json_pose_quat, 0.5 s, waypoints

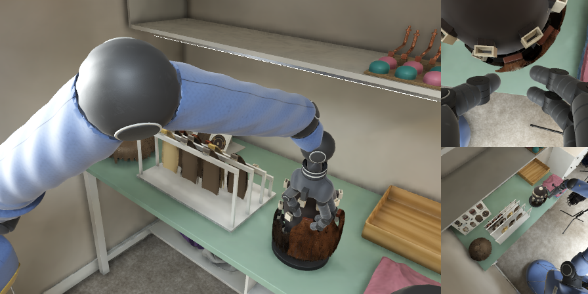R 301 -974 239, 26 -9 -96, -48 -88 -5, 35, tips 0 -30 177, 15 29 178, -15 28 178. Base. Camera -482 -799 850, 88 9 -47, 12 -99 5
{"arm": {"position": [0.301, -0.974, 0.239], "rotation": [0.012, 0.959, -0.248, 0.139], "gripper": 0.035, "thumb": [0.000, -0.030, 0.177], "index": [0.015, 0.029, 0.178], "middle": [-0.015, 0.028, 0.178]}, "base": [0.000, 0.000, 0.000]}

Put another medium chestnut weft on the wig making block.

{"arm": {"position": [0.329, -0.911, 0.255], "rotation": [-0.026, 0.883, -0.458, 0.103], "gripper": 0.044, "thumb": [0.000, -0.034, 0.177], "index": [0.015, 0.032, 0.178], "middle": [-0.015, 0.033, 0.178]}}
